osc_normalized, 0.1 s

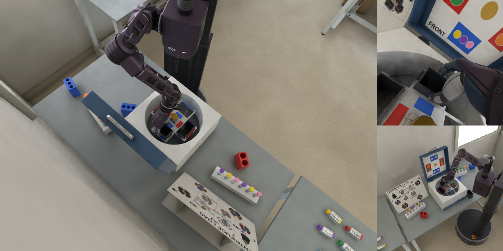R 480 39 914, 6 11 -99, 91 -42 1, 44, tips 13 9 105, 20 66 105, 5 66 105, -8 36 47, -18 35 43. Base. Camera 860 171 1932, -39 -2 -92, -27 96 10

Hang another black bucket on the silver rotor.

[-0.001, -0.002, -0.014, 0.000, 0.000, 0.000, 0.27, 0.000, 0.000, 0.000, 0.000, 0.000, 0.000, 0.000, 0.000, 0.000, 0.000, 0.000, 0.000, 0.000, 0.000, 0.000, 0.000, 0.000, 0.000]
